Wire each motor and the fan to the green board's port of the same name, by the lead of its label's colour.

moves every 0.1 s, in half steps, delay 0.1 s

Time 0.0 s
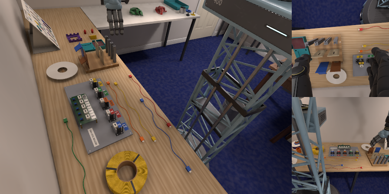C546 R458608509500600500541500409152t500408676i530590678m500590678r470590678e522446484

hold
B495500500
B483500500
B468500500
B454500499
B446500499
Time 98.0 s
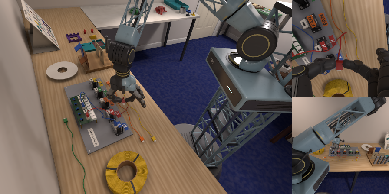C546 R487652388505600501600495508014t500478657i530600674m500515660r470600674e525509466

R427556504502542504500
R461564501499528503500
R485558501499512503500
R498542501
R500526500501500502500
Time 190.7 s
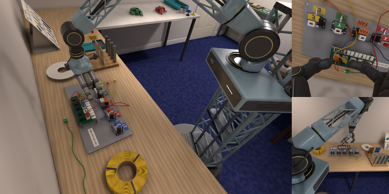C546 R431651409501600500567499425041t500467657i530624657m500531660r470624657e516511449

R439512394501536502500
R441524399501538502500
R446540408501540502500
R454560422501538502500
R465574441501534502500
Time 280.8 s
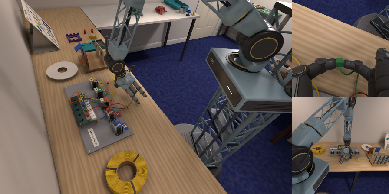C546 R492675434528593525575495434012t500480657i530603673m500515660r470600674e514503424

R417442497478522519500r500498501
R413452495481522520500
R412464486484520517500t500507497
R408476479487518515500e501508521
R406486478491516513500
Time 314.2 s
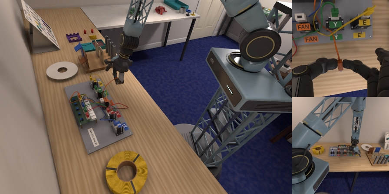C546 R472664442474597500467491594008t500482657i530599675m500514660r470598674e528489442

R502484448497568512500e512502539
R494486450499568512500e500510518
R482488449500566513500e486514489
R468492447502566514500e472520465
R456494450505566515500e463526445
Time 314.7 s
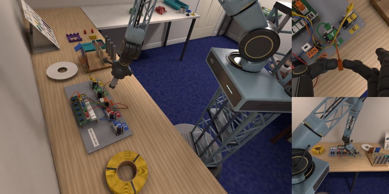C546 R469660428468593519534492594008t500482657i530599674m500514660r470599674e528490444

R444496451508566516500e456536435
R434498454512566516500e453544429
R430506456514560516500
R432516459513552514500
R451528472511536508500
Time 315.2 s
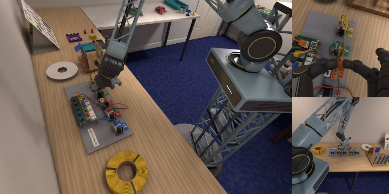C546 R455660418473587542577493563008t500482657i530599674m500514660r470599674e518499431

R472538487507520506500
R488534497504508503500
R496524500
R500512500
hold
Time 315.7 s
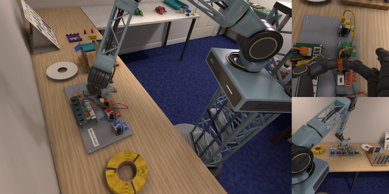C546 R449668416478584550585493551008t500482657i530599674m500514660r470599674e510511423

hold
hold
hold
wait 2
R499498498
hold
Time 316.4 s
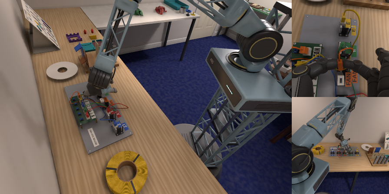C546 R449668416477584549585493552008t500482657i530599674m500514660r470599674e510511422

hold
hold
R500494500
R502488499
Ri500499500m500495498r500499501
R504500498501500502500
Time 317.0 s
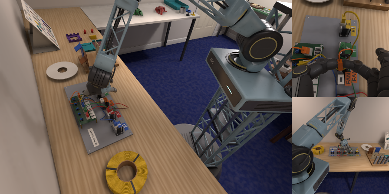C546 R449666415477584549585493552008t500482657i530599674m500514660r470599674e511510422

R505514497
R507524497
R506526495
R506522493497500499500
R506512490491500495500
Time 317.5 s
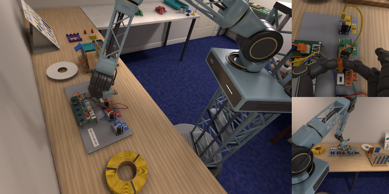C546 R451670414476584550585493552008t500482657i530598674m500514660r470598675e509512421

R506504490482500491500
R506498490470502483500
R509494491459504475500e518494600
R509492491451504470500e523498604
R506492490449502471500e523510604
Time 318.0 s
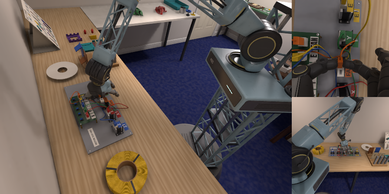C546 R453671411490595529585494551008t500482657i530598674m500514660r470598675e511512434

R504494489456502477500e518528600
R503498492467502482500e514538591
R503500496482500491500
R502500499492500497500
hold
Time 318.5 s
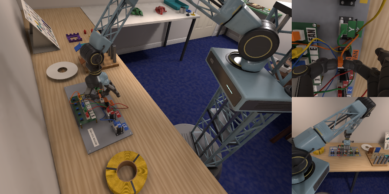C546 R454670409505600501585495552008t500482657i530598674m500514660r470598675e516517455

R501500502
hold
hold
hold
R499500498
hold
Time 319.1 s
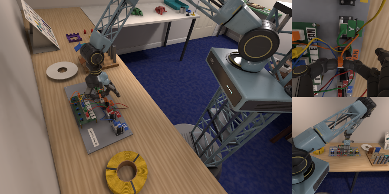C546 R454670409505600500585496552008t500482657i530598674m500514660r470598675e516517456

R500496500503500501500t500503499i500499501m500494497r500498501
R501492502509500505500i500498501
R499490503520498510500i500497501r500497501
R498490505533498518500e491458420
R497492508542498522500e488470413
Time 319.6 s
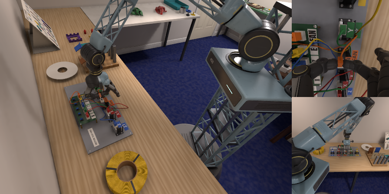C546 R454669410501600507585495552007t500483657i530596675m500513660r470596676e515514450

R495498513548498526500e484488415
R494500512542498524500e482500420
R496500506534498520500e485502432
R497498504521498512500
hold
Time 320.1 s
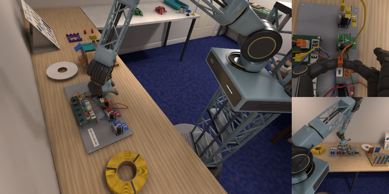C546 R453668413483590540585494552007t500483657i530595676m500513660r470595676e512510431

hold
hold
hold
R502504499
R504510498
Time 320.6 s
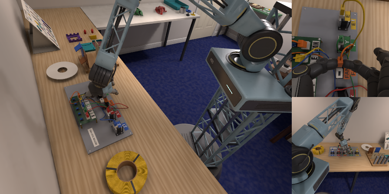C546 R452668413481588544585493552007t500483657i530595676m500513660r470595676e511510428

R505516496
R504518494498500501500
R504514494492500497500
R507506497485502492500
R505500497474502483500
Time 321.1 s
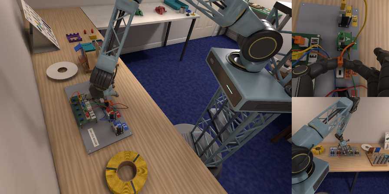C546 R453672412481589542585494552007t500483657i530595676m500513660r470595676e510513428

R505500496463502478500
R504500494458502476500
R503498496458502476500
R503496496462502480500
R504498494472502487500
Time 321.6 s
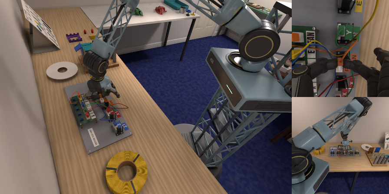C546 R455672410499599514585494552008t500482658i530595676m500513660r470595676e514518452

R503498492484500494500
hold
hold
hold
R503498492t500504497i500500501m500493496
R502496495t500505497
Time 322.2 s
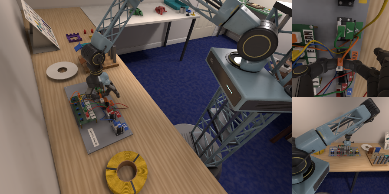C546 R455672410505600500586496552007t500482658i530595676m500513660r470595676e517523463

R500488500m500492496
R498478505
R502466514499496498500i500499500m500493497
R512458521498490496500
R533462528495478494500
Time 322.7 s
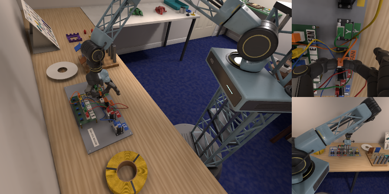C546 R455667412505600500584496554007t500483658i530594677m500513660r470595676e519521465

R556476535491466491500
R571496542490458487500
R576510544490456485500t500505498
R572524539490456483500
R564534536491460482500m500492496
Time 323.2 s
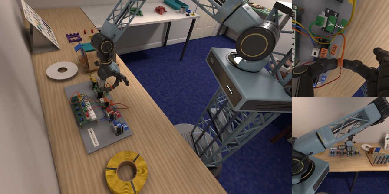C546 R471664421515599496562494578007t500483658i530594676m500513660r470595676e528520479

R557542533491464482500
R550548532493466481500
R547550529495468480500
R541550525496472482500
R531540519498480487500
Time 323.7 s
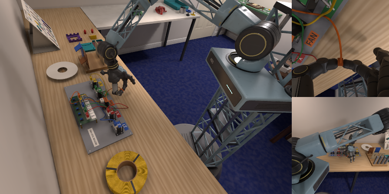C546 R486675430533594497532492594007t500483658i530594676m500513660r470595676e530532488

R521528512500486491500
R512512506
hold
R500498500500500500500
hold
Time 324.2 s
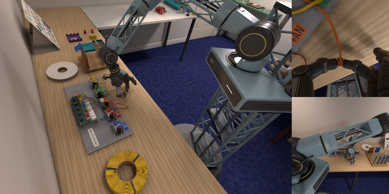C546 R490680432538593499524491597007t500483658i530594676m500513660r470595676e529538488

hold
hold
R500504500
R500512500t500504498m500494497
R498522501
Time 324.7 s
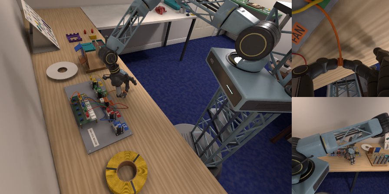C546 R489681432538593499524491597007t500483658i530594676m500513660r470595676e528539488

R498526501t500503499i500502499m500495498r500501500
R498524501i500503499r500503499
R496518500i500504498r500504498
R493518503i500503499r500504498
R492516506i500502499m500495498r500504498
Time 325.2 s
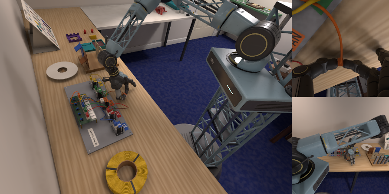C546 R489685431538593501524490596007t500483658i530600673m500513660r470598675e526542486

R493512508i500501500r500504498
hold
R497508504i500499501m500496498r500503498
R499508503i500498501
Ri500498501r500502499
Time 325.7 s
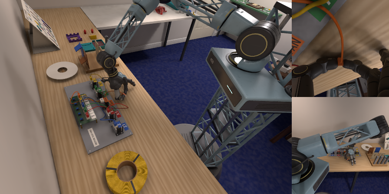C546 R487686432538593501524489596007t500483658i530606670m500514660r470603672e525543485

hold
Rt500502499i500499501m500496499
R501506502t500501500m500499500r500499500
Rt500499500i500499500m500501500
hold
Rt500498500m500501500
Rm500501500
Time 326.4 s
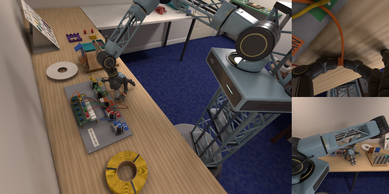C546 R487687432538593501524489596010t500482658i530608669m500515661r470603672e526543486

Rt500496500m500503500
R501504502t500495500i500504498m500506499r500507496
Ri500506496m500505499r500512493
Rt500498500i500514490r500513492
Ri500513490m500501500r500512492
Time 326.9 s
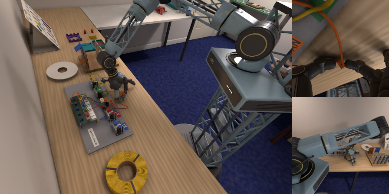C546 R487687432538593500524490597020t500477658i530613665m500520660r470611667e526543486

Ri500511491r500510492
Ri500504496r500507494
Ri500501499r500504496
hold
hold
Rr500501499
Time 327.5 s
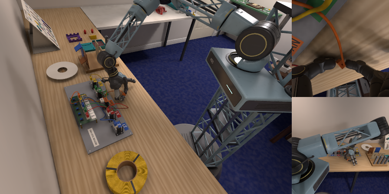C546 R487687432538593499524491597021t500477658i530625656m500521660r470624657e526544487

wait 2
Rt500496500m500504500
Rt500494500m500506500
Rm500505500
Rt500496500
Rt500497500
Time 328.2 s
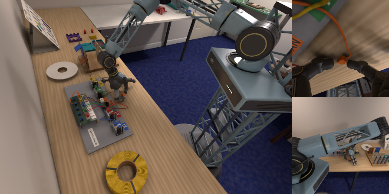C546 R487687432538593499524492597031t500472657i530625656m500526660r470624657e526544487

hold
Rt500500501
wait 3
R500498500
R498494501
R496486500
R496478500
R496478500
